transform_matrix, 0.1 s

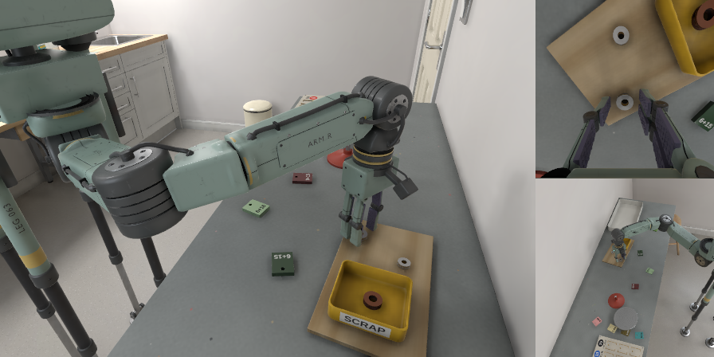R 776 187 36, 0 0 -100, -42 -91 1, 45. Camera 891 -302 452, -47 71 -53, 85 53 -5
matrix: 0.908 -0.419 -0.004 0.776 -0.419 -0.908 -0.005 0.187 -0.002 0.006 -1.000 0.036; gripper: 0.045

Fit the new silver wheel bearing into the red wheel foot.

matrix: 0.908 -0.420 -0.004 0.776 -0.420 -0.908 -0.003 0.187 -0.002 0.005 -1.000 0.030
